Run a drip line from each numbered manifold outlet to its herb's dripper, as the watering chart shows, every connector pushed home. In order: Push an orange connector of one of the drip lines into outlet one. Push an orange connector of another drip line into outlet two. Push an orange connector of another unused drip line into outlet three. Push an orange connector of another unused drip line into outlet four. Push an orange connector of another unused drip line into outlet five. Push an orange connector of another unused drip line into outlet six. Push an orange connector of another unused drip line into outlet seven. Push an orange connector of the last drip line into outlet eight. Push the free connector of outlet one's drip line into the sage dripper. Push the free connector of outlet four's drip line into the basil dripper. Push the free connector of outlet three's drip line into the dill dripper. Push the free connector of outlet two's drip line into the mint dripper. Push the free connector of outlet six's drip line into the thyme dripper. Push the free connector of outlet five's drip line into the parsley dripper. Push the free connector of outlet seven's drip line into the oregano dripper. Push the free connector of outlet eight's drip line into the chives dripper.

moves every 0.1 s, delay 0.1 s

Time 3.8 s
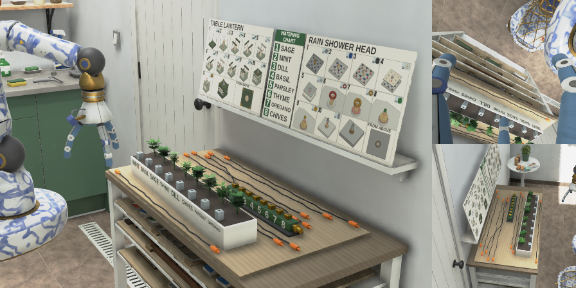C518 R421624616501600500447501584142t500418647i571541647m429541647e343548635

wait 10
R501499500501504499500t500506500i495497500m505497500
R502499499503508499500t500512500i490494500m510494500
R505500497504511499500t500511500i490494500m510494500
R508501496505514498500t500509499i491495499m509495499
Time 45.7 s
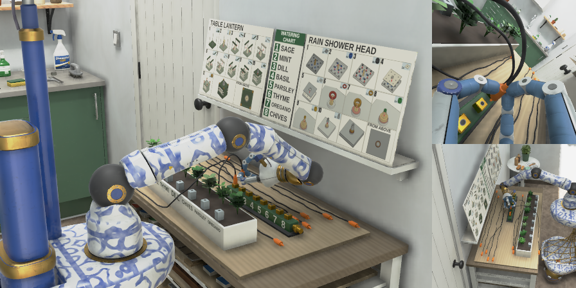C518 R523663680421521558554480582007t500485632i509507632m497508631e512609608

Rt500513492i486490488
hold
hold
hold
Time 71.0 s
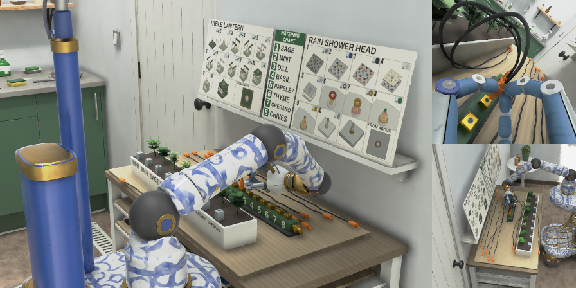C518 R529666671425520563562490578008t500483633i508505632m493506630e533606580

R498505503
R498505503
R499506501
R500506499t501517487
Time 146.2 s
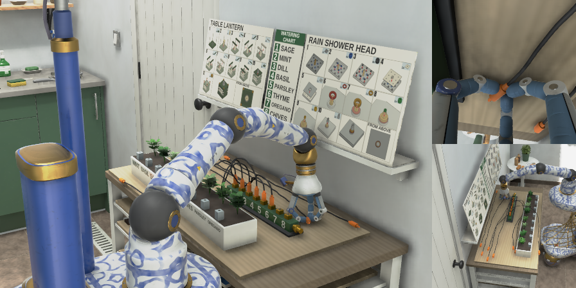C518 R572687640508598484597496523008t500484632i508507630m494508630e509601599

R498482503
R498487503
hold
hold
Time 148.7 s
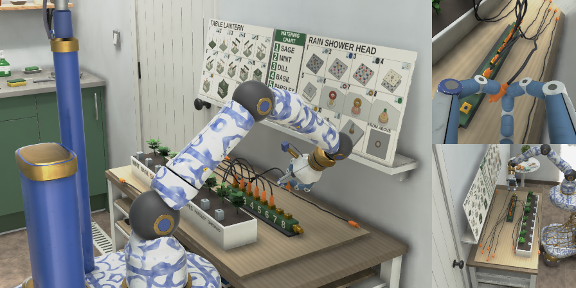C518 R554657641454564562579497561008t500486632i508508631m496509631e524576563

R495507495516493508500
R495507496516493508500t500516489i483487484m513486485
R496508496516493508500t500515491i485488487m511487488
R496508496516493508500t500514492i486489488m510488489
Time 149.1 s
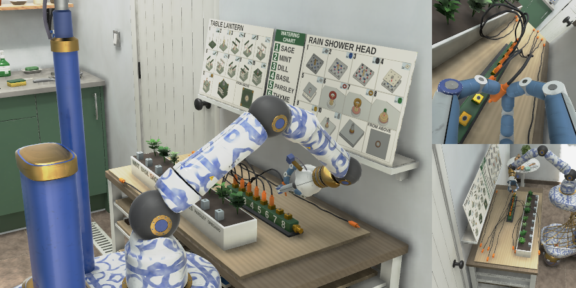C518 R552659639442543569574491567007t500486632i508508632m496509631e533585559

R496508497516493509500t500513492m509488489
R497508498515494508500
R498507498513495507500t500514491
R498505499510496505500
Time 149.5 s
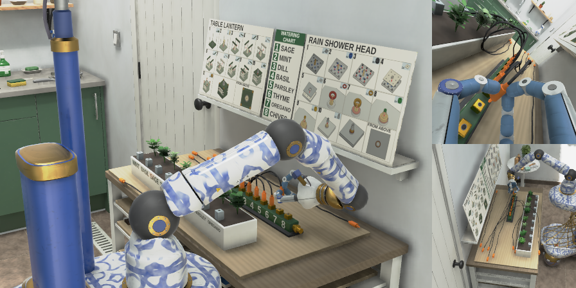C518 R550662637431520570568483571007t500485633i508508632m496509631e541598557

R499503499506498503500
hold
hold
hold
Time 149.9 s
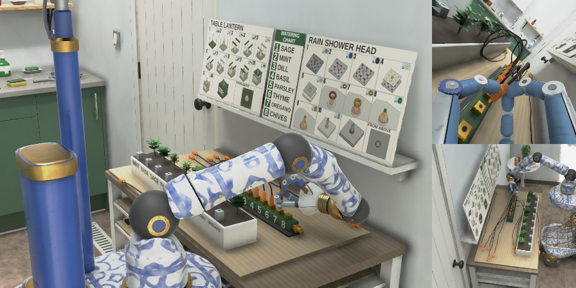C518 R549663637428509569566480572007t500486633i508508632m496509631e544605557

hold
hold
R500507498500498502500
R500513497501496503500
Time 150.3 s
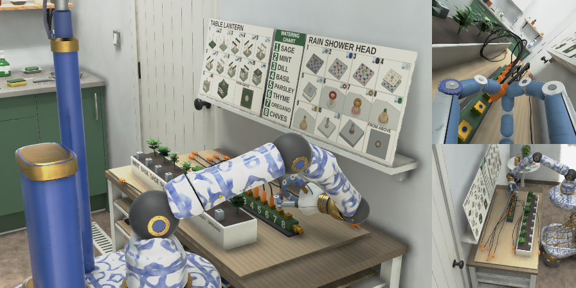C518 R549663637428509569566480572007t500486633i508508632m496509631e544605557

R499513499
R498508502
R498505504
R499504503
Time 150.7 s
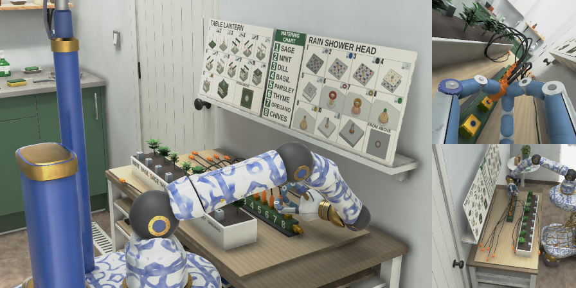C518 R549667637425507566564481574007t500486633i508508632m496509631e546611558

R500505501
R501506499
Ri486489487m510488488
R501504500t500516490i484488485m512487486
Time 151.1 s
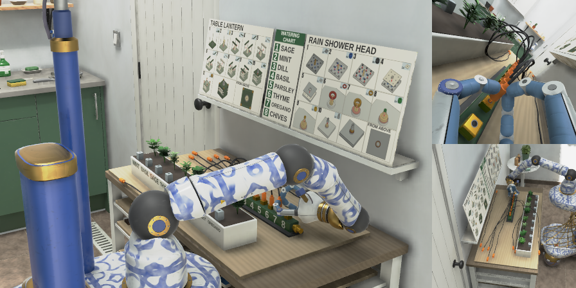C518 R549669637425507566564481574007t500486633i508508632m496509631e546612559

Rt500518488i482487483m514486484
Rt500518487i481486481m515485482
hold
hold
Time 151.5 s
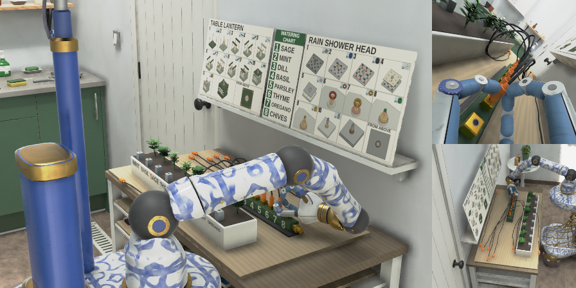C518 R549670637425507566564481574007t500486633i508508632m496509631e546613559

R501506500
R501509500
R501511499
R502512500
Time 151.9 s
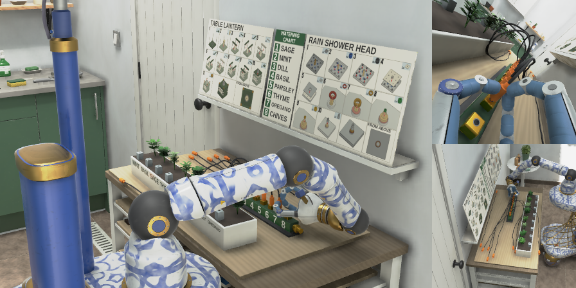C518 R549670637425506566564481574008t500486633i509508632m497509631e546613559

R502511500
hold
hold
hold
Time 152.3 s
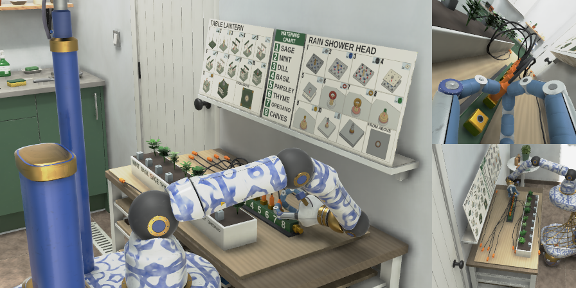C518 R549672637425506566564481574008t500486633i509508632m497509631e546615559

R501503501
R501500501
R501499500
R501498500
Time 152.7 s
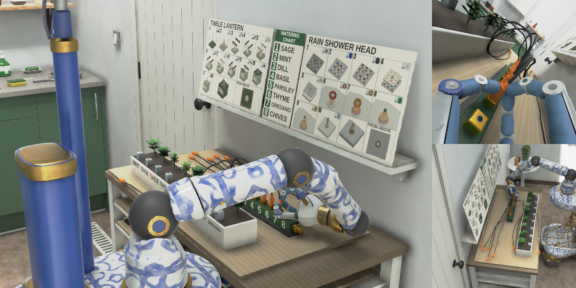C518 R549671637425507566564481574007t500485633i509507632m497509631e546614559

R500498501
hold
hold
R500499500m514486482
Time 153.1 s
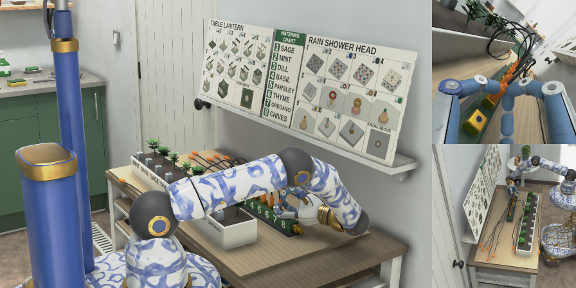C518 R549671637426507566564481574007t500485633i508507632m497509631e546614558

R500500500t500513491i488490488m508489488
Rt500501497i501498497m495497497
R500500500500499500500t500493500i511503500m485503501
Rt500492500i513504501m484503502
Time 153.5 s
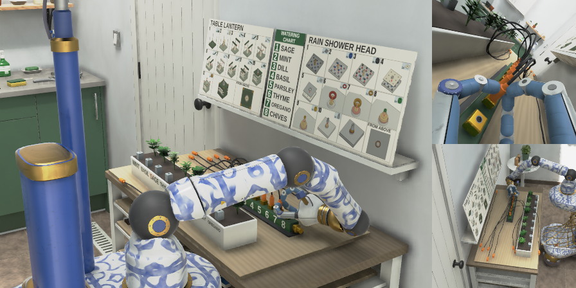C518 R549671637426507566564481574008t500485632i508507631m496509631e546614558

R500499500t500492500i513505502m486504502
R501497499t500497500i506503501m494502501
R502495498i501501500m499500500
R504493493
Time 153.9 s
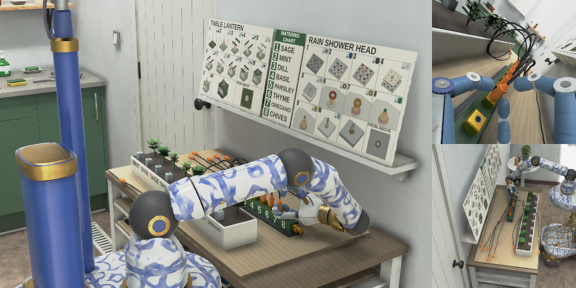C518 R549671637425507566564481575032t500476632i521512632m479512632e546614559

R506491489500501500500t500501500
R507490488499504497500
R506489488497506494500
R507485485495509491500
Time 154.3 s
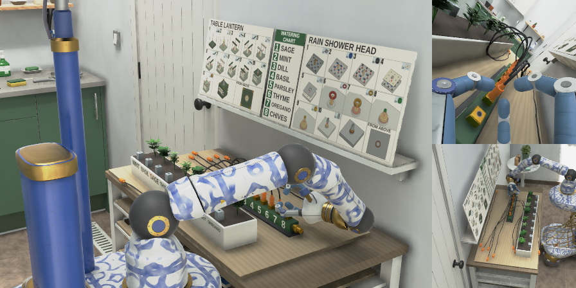C518 R552667633427508568565480573030t500477632i521512632m480511632e546610555

R510482483493511490500
R512480481491511489500e479453488
R512481482490511489500
R512482483489510489500
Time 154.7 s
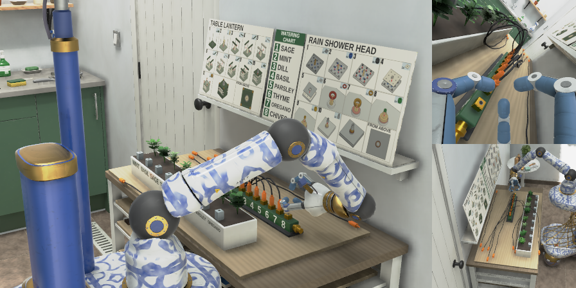C518 R556661627440524576573477565030t500477632i521512632m480511632e540592549

R512484484488510489500
R512487488488509489500
R512489491488509489500
R513492493488508489500
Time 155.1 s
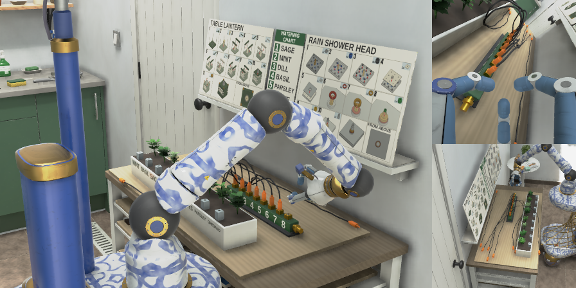C518 R562655620458545578578475557030t500477632i521512632m480511632e529576546

R513494494487508489500
R513497497487508489500
R513499500487508489500
R515503503487508489500
